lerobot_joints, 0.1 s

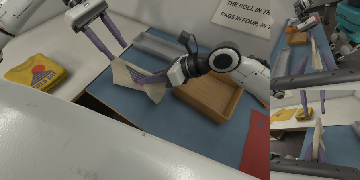R joints 62 27 -70 105 85 -58 -2, 408 100 131, -3 73 -68, 94 -21 -27, 20. L joints 56 58 -38 97 114 -95 -67, 433 215 218, -9 -67 -73, -97 21 -7, 62. Torso joints 375. Base. Head 22 58. Camera 134 26 509, 49 20 -85, 37 -93 0
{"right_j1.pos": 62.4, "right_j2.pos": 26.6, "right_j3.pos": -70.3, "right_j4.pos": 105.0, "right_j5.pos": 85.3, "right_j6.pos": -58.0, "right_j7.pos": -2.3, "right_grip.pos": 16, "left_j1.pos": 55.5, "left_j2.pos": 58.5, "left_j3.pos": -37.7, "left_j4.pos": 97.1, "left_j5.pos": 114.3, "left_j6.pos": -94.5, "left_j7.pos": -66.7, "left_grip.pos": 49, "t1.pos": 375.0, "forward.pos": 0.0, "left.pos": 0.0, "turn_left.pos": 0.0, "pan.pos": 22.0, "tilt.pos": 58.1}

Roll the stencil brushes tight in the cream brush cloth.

{"right_j1.pos": 62.5, "right_j2.pos": 26.5, "right_j3.pos": -70.0, "right_j4.pos": 104.6, "right_j5.pos": 86.5, "right_j6.pos": -58.5, "right_j7.pos": -2.4, "right_grip.pos": 11, "left_j1.pos": 50.8, "left_j2.pos": 55.5, "left_j3.pos": -29.9, "left_j4.pos": 97.9, "left_j5.pos": 111.1, "left_j6.pos": -97.8, "left_j7.pos": -65.3, "left_grip.pos": 46, "t1.pos": 375.2, "forward.pos": 0.0, "left.pos": 0.0, "turn_left.pos": 0.0, "pan.pos": 22.0, "tilt.pos": 58.0}
